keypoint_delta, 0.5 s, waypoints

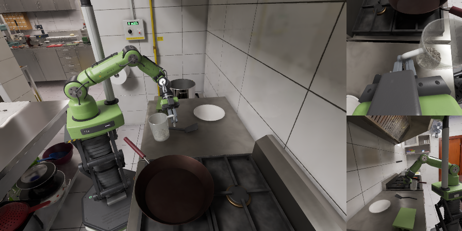R -16 526 775, 22 67 -71, -96 2 -28, 11. Camera 672, -2 54 84, 100 4 0

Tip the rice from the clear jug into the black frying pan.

R480438490519501513541504516
